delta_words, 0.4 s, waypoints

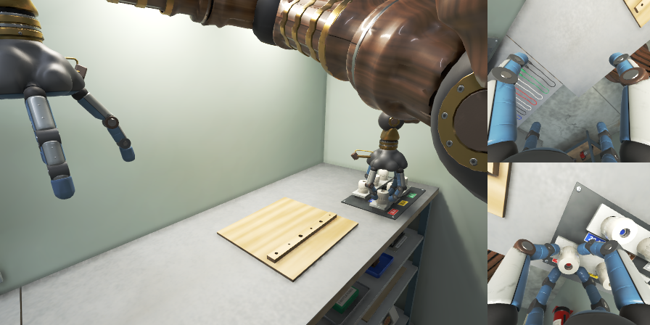R 513 434 900, 0 100 0, 93 0 37, 55, tips 0 -38 179, 37 -1 179, 1 37 179, -37 0 179. L -302 110 377, 0 100 0, 76 0 65, 195, tips 0 110 179, 110 0 179, 0 -110 179, -110 0 179. Base. Camera 501, -2 30 95, 100 5 0

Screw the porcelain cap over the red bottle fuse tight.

R up 11 close 1i500500500m500500500r500500500 L right 0 tipaway 0 B501500500
